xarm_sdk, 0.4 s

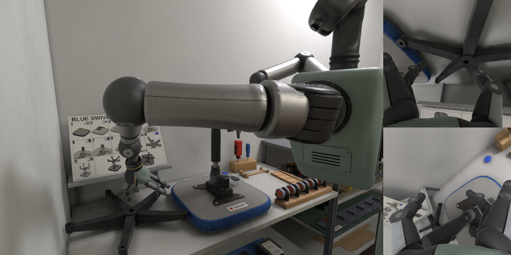R 603 -215 388, 75 -7 -66, -56 -60 -57, 84, tips 0 -55 145, 23 102 129, 0 46 147, -23 103 129. L 621 287 164, 18 -28 -94, 65 76 -10, 92, tips 0 58 146, 23 -102 129, 0 -51 148, -23 -101 130. Base. Camera -56 690 568, 69 -70 -17, -71 -70 -2
right.set_servo_cartesian([602.8, -215.4, 388.5, -139.3, -29.3, -65.9])
right.set_gripper_position(565)
right.move_thumb(0.0, -55.0, 145.1)
right.move_index(23.0, 102.3, 129.5)
right.move_middle(0.0, 46.5, 146.5)
right.move_ring(-23.0, 102.6, 128.9)
left.set_servo_cartesian([621.1, 287.5, 164.1, -174.0, 18.3, 141.3])
left.set_gripper_position(617)
left.move_thumb(0.0, 57.9, 146.0)
left.move_index(23.0, -102.4, 129.4)
left.move_middle(0.0, -51.4, 147.5)
left.move_ring(-23.0, -101.3, 130.2)
base.move(0.0, 0.0, 0.0)

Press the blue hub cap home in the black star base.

right.set_servo_cartesian([638.6, -275.7, 327.6, -137.5, -6.4, -90.2])
right.set_gripper_position(407)
right.move_thumb(0.0, -41.8, 145.1)
right.move_index(23.0, 102.6, 129.6)
right.move_middle(0.0, 34.9, 146.5)
right.move_ring(-23.0, 102.2, 129.1)
left.set_servo_cartesian([682.3, 284.4, 127.1, -178.1, 15.9, 167.0])
left.set_gripper_position(495)
left.move_thumb(0.0, 52.0, 145.8)
left.move_index(23.0, -101.5, 129.2)
left.move_middle(0.0, -43.8, 146.9)
left.move_ring(-23.0, -102.0, 130.0)
